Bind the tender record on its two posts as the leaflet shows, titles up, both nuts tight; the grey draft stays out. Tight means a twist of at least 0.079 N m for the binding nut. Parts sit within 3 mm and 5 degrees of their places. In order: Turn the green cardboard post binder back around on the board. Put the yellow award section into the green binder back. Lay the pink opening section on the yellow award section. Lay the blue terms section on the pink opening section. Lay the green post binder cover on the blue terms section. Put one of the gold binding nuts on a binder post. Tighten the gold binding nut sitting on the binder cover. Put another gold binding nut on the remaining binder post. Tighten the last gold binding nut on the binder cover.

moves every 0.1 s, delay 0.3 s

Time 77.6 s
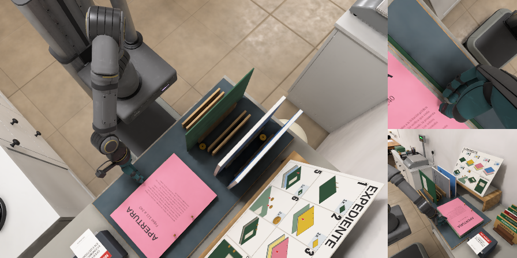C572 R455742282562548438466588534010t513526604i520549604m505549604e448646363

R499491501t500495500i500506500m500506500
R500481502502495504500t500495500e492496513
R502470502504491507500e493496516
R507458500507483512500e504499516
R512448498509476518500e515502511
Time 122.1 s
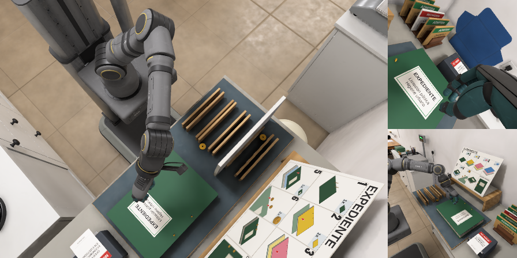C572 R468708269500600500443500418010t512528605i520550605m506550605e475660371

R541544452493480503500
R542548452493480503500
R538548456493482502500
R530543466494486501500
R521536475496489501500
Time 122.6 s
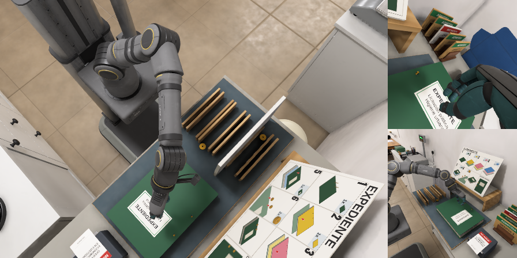C572 R479719256497600493460492409010t512528605i520550605m506550605e479665363

R513526485497493500500
R506518492
R502511497
R500508499
R500505499
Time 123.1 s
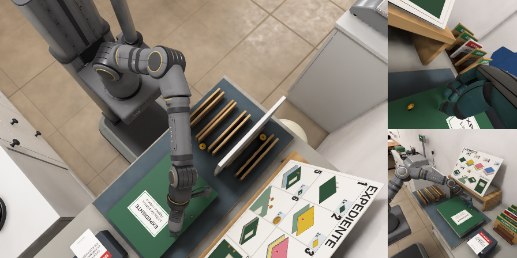C572 R489734245496599487475486404010t512528605i520550605m506550605e482674353

R500505498
R500505497
Rt501500500
hold
R499503501
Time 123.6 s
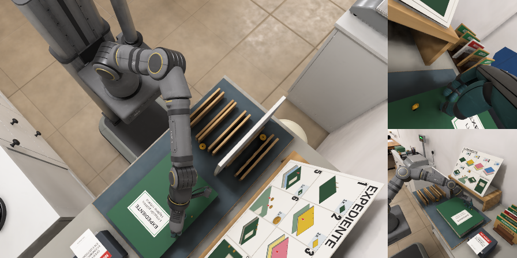C572 R489736245497599486476486404009t512528605i520550605m506550605e482674352

R499503502
R500503503
R500503501
R500502499t501499500
R500499498
R499494499t501498500
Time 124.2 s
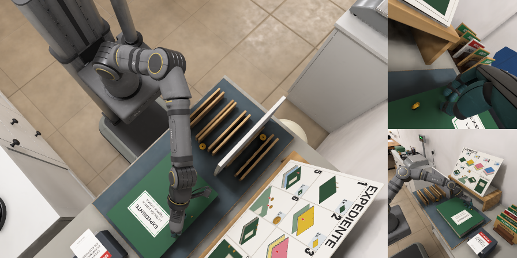C572 R489736245497599486476486404008t513529604i520550605m506550605e482674352

R496485503
R491474508
R484465515t499500501e492479519
R480461519e490475523
R483470516t499500500e491480519
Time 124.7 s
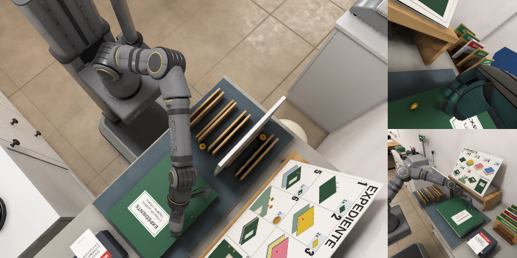C572 R488733246497599486476486404010t514528604i520550605m506550605e481673354

R489481510
hold
hold
hold
hold
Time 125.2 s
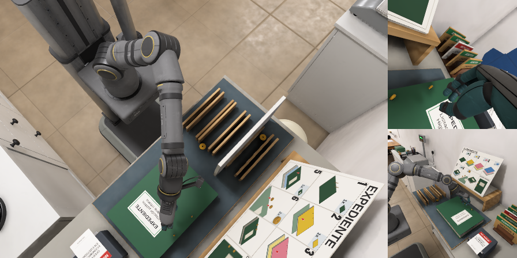C572 R483723251497599486476486404010t513528604i520550605m506550605e479666359

R500500500
Rt500496501i500506501m499498498
Rt500485502i499518502m499489487
Rt500472501i496530501m499485472
Rt500468498i496531498m500491466
Rt500475497i494521496m500499475
Ri496509497m501501485
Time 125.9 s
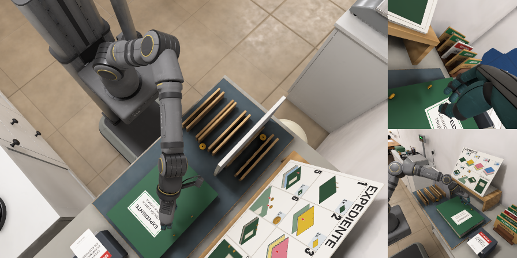C572 R483723251497599486476486404016t512523605i520558607m505546601e478666360

hold
hold
R501499503501496501500t500506501i499498501
R504499508501491502500t500512501i499492501
R509498518502481503500t500516501i500489501
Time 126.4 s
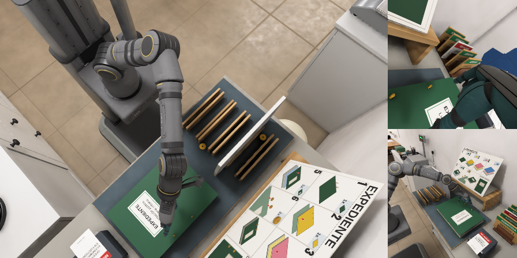C572 R483723251497599486476486404060t512490603i513589604m505537563e478666360

R513497527503471505500t500513500i500488500
R518496536503461507500t500512500i500488500
R522496543503453508500t500507500i500487500
R524495547503449509500t500507500i500494500
R526495549502447510500t500504500i500495500
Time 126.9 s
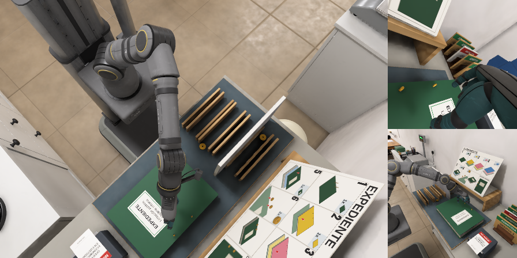C572 R485722255496599487490487401039t513505605i513577605m505537563e474661362

R526493550500446510500i500497500
R526493551499445510500t501500500
R524494551498445509500t501505499i501493499m500500498
R523496552497445508500t500501500i500498500m500500499
R520500552497445507500i500501500
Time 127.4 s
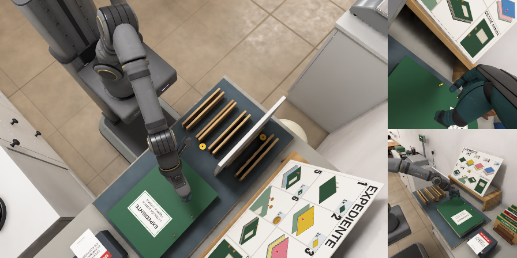C572 R493721272492599486552492415024t512514604i513565605m505537563e452647366

R517504553497445505500m500500501
R514508553497444503500
R512511553498444501500
R511514550499446500500
R510518546500449500500
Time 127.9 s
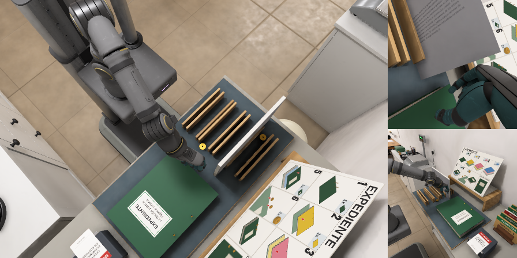C572 R501720291494597477595499469021t513515604i513563605m505537562e439644368

R510521537501456500500
R510523527501465500500
R508522515501476499500
R506519507501486499500
R504513502
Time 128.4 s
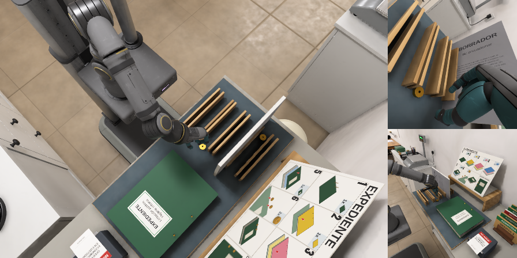C572 R505726310509596475593501536022t513515604i513563605m505537562e440644368

R502507500501497500500
hold
hold
hold
R500504499t500498500i500502500
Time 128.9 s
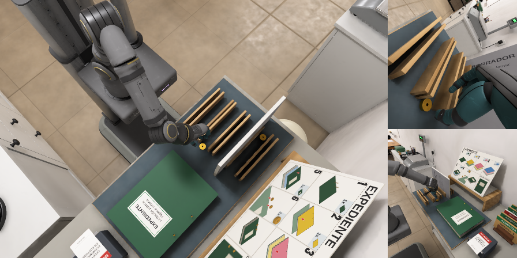C572 R508732314515596478583500555022t513515604i513563605m505537562e446646364

R501508498
R501516498e513504496
R502523497
R502528496
R502530496
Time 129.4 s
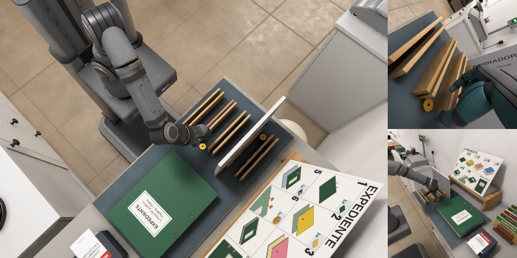C572 R508734314514597478583500556024t513514604i513565605m505537562e447646363

R502527496
R501522497
R501516498
R501510499
hold
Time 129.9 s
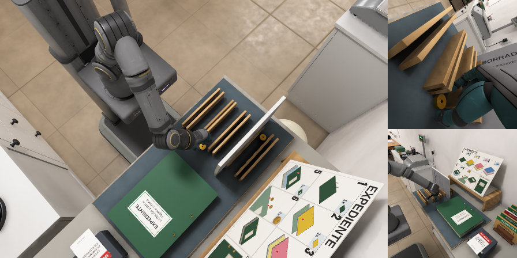C572 R509744312514597479583500556024t513513604i513565605m505537562e454649360

R500502499
hold
hold
hold
Rt500506500i500495500
hold
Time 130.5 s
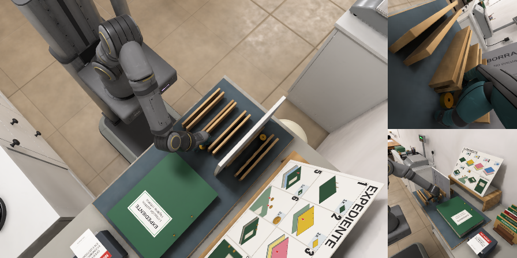C572 R509747312514597478583500556024t513513604i513565605m505537562e456650359

hold
Rt500505500i500496500
Rt500504500i500496500
Rt500504500i500496500
Rt500504500i500496500
Rt500504500i500496500
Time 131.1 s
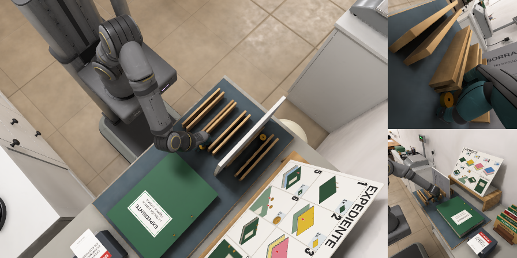C572 R509747312514597478583500556016t513519605i513560605m505537562e456650358

Rt500504500i499500500
Rt500504499i500496499
Rt500509497i501491497m500500497
Rt501512496i502486496
R500499500
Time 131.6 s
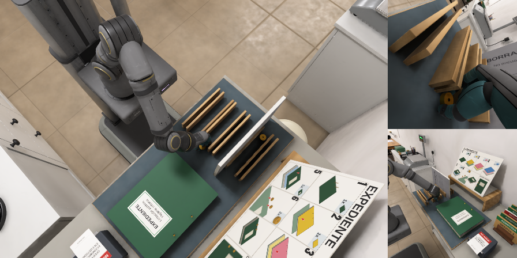C572 R509747312514597478583500556010t513524605i512557605m505537562e456650358

R500497500t501512496m500500497
R499492501
R499487501m500500497
R498479502
R498471503i502487496m500500497
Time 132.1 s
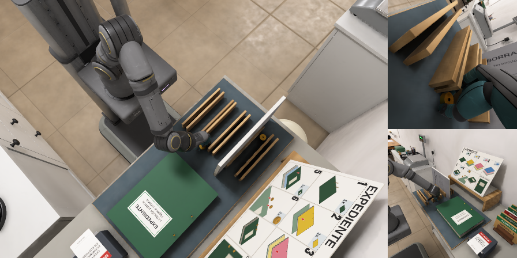C572 R509747312514597478583500556008t513525604i513555605m505537559e456650359

R497466503
R497464504
R497467503m500501498
R498473502
R499482501
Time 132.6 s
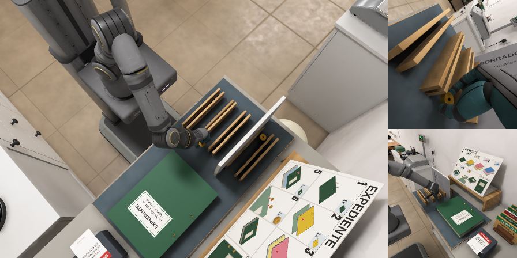C572 R508739313515597478583500555008t513525604i513555605m505537555e451648362

hold
R500495500
hold
hold
hold
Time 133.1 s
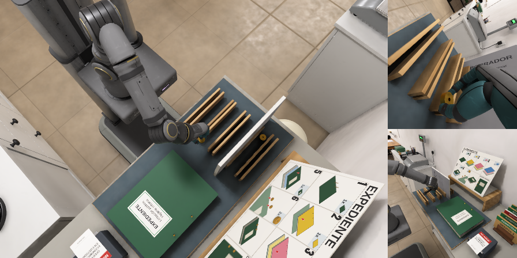C572 R508730314514597478583500555008t513525604i513555605m505538553e445645365

hold
R498496498500503500500
R496492495500507500500
R492487484501515500500
R488483471501524501500
R484480451501533501500
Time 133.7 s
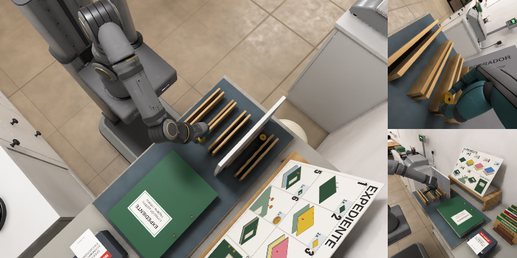C572 R507729314514597478584500555008t513525604i513555605m505538553e445645365

R481479435501540501500
R479481422501544500500
R478484415501545500500
R477490412501542500500
R476497411500537500500e536520467
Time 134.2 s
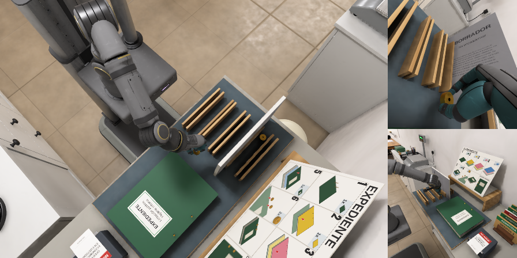C572 R502723300505597476597500522008t513525604i513555605m505538553e442645366

R475506411500529500500
R474513412499521500500t500512497
R474518415
R475522421
R479524434
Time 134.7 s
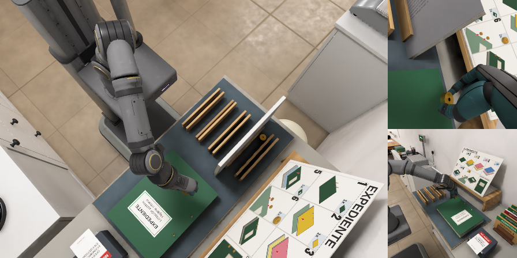C572 R494720267493597479596501473008t513525604i513555605m505538553e453650356

R483524448499501499500
R489522467
R494518481
R497513492
R499508496
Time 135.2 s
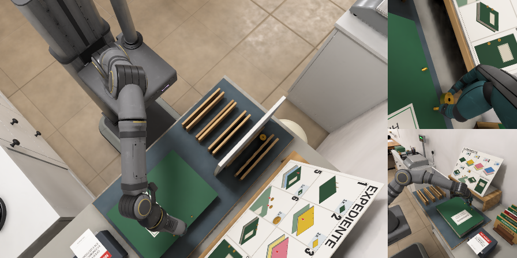C572 R486729239491597479594501465008t512525604i513555605m505538553e458668332

hold
hold
hold
hold
R500501501499500501500
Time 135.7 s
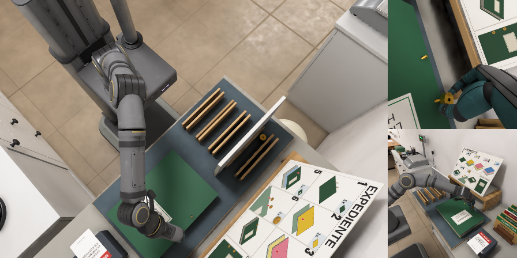C572 R485732237492597478594500465008t512525604i513555605m505538553e458670330

R500502502
R500503502
R500504501
R500505500
R500505500
hold
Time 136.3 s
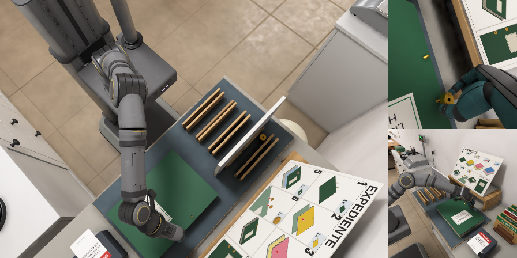C572 R485733238491597477594501465008t512525604i513555605m505538553e458670331

R500502500
hold
hold
hold
hold
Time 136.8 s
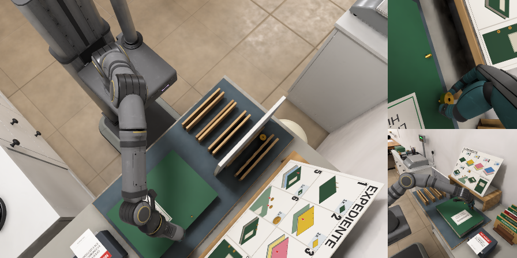C572 R485734238491597477594501465008t512525604i513555605m505538553e458670330

R500500500
R500501500
R500503500
hold
R500503500
hold
R500501500
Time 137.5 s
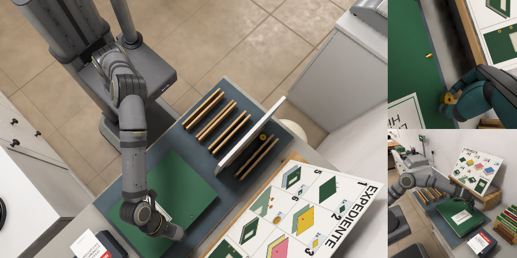C572 R486735238491597477594501465008t512525604i513555605m505538553e458670330

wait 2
R500500500500502501500t501506498i501493498
R500500500500503501500t500501500i500500501
Rt500499500i500501500
R499500500501502500500t500499500i500501500
R498500499504501498500t500498500i500502499
R497500499508500496500t500497500i500502500
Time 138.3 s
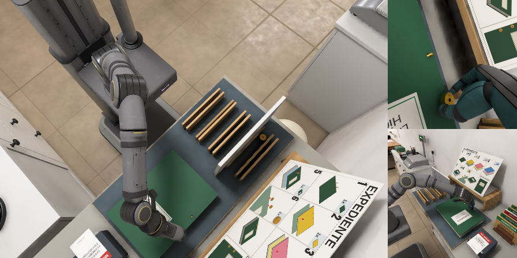C572 R486736238490597477593501464009t512524604i512556605m505538553e459670330

R496500499512499495500t500490500i500509500m500499503
R495500498514498494500t501488500i501514500m500500505
R495500498515498493500i501510500m500500505
R495500498514498493500i500503500m500500505
R496500499510498495500m500499504
